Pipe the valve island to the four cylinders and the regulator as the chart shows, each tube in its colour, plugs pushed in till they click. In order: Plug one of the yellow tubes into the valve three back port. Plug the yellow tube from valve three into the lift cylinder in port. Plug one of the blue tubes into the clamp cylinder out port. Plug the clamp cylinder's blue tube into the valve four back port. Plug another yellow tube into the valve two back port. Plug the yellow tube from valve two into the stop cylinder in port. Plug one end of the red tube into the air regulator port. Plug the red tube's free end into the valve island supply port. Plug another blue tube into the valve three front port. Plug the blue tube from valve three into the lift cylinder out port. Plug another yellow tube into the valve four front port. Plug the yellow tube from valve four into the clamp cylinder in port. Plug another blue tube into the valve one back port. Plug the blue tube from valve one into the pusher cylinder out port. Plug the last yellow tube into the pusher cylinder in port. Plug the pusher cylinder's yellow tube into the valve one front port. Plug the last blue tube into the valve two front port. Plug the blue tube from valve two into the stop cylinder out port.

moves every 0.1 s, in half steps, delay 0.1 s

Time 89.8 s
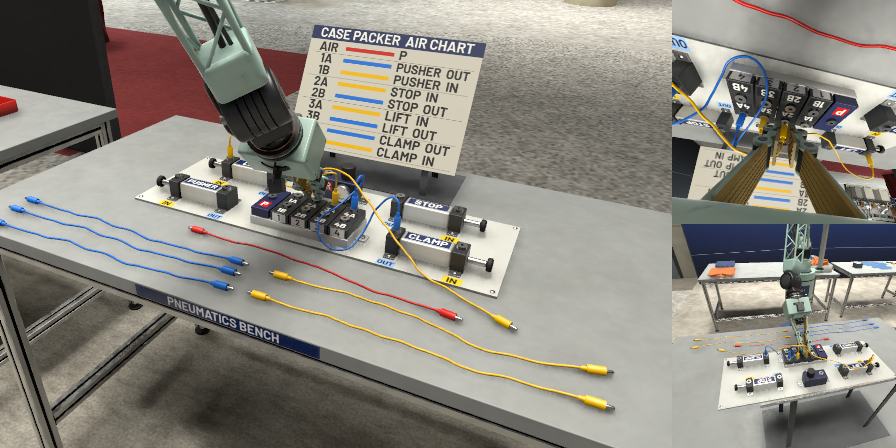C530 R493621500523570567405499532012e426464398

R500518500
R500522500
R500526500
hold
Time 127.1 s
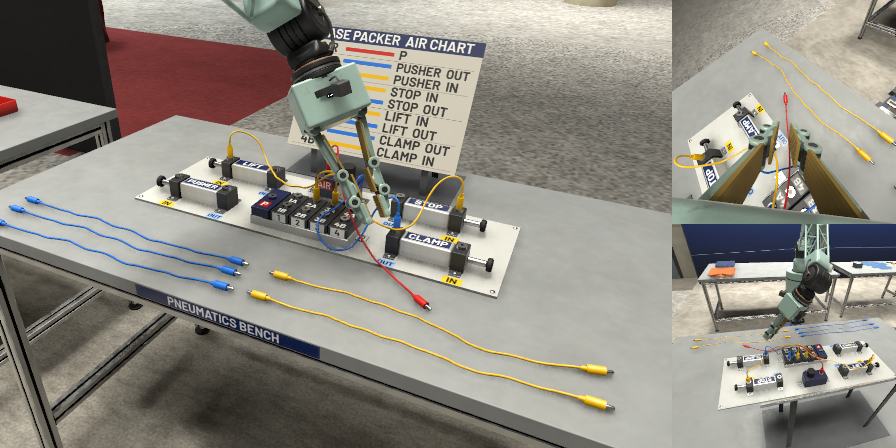C530 R522613462540581458411524461021e422487418

R530526470468486508500
R527532471468486508500
R526536472471486508500
R522538476475488507500
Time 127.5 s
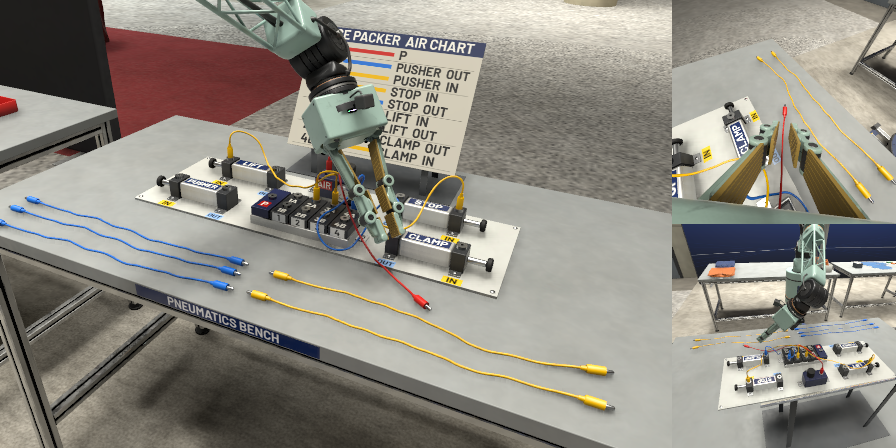C530 R528619456538575445414506449021e427503422

R517532478483492504500
R514524485492494500500
R511518488
R505510494
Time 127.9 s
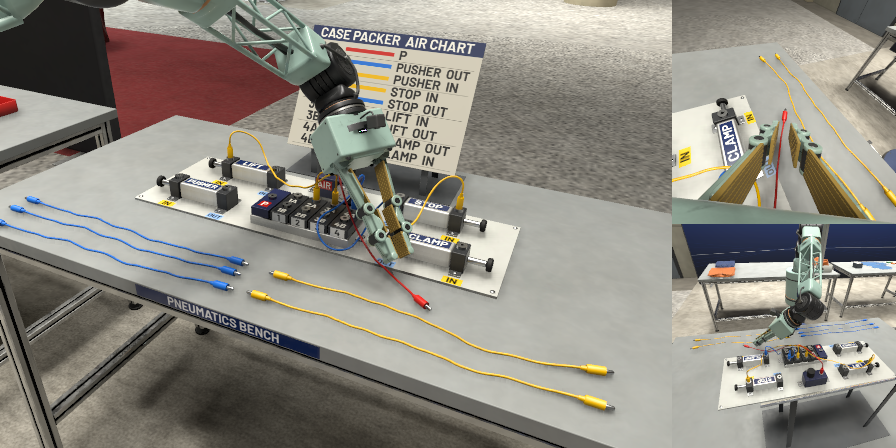C530 R531625452538571441417499445021e430511423

hold
hold
R508506486
R520516469
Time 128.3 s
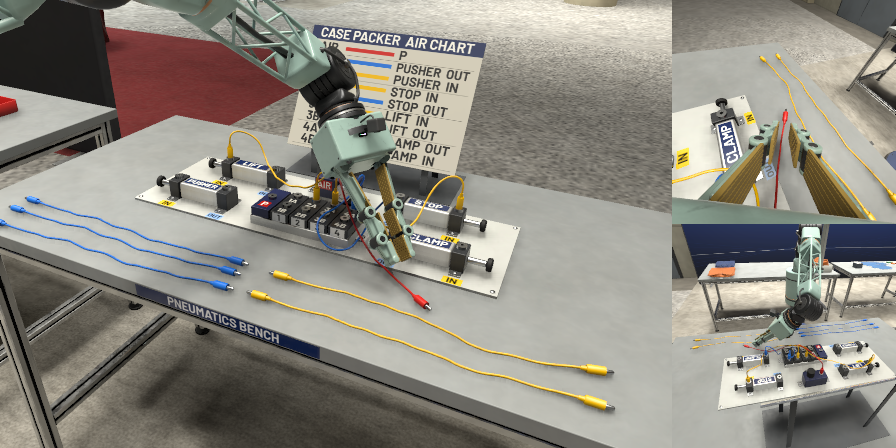C530 R531626451539571441417500445021e430510422

R529522456500502500500
R531526452
R526526456
R523526464
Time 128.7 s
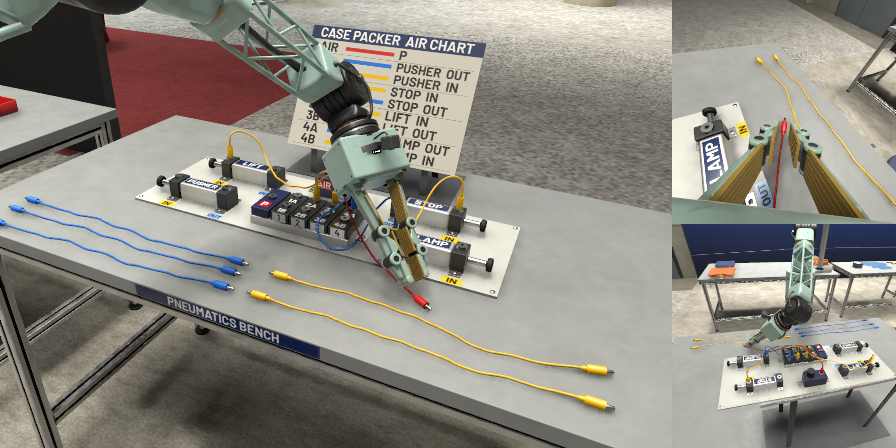C530 R538631441538571440416500446021e435512418

R516524477
R508520488
R503512497
hold
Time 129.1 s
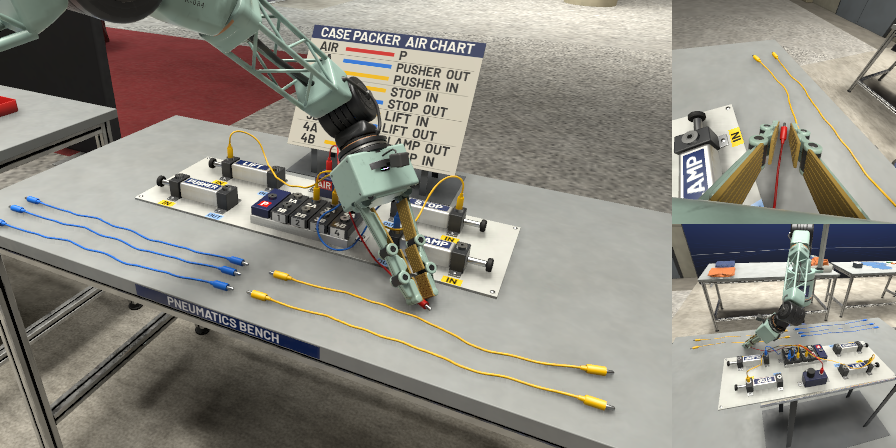C530 R540636438538571440416500446021e437513416

hold
R500500500500500500479
hold
hold
hold
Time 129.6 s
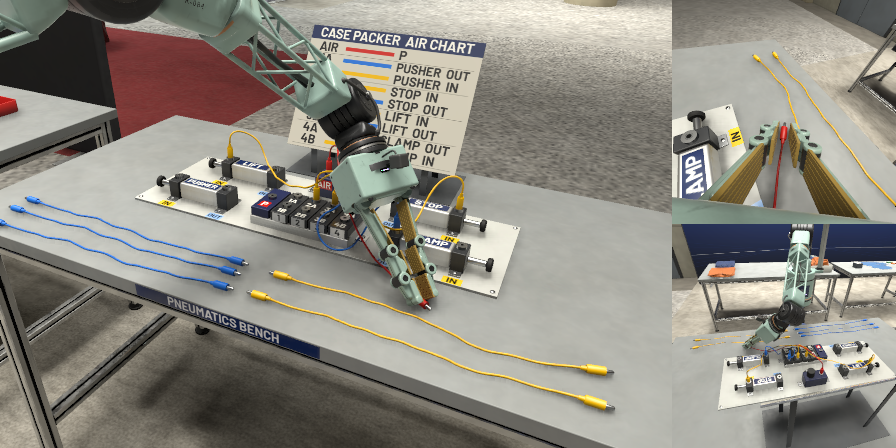C530 R540636438538571441416500446013e437513416

hold
hold
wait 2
R497482503
R492462506
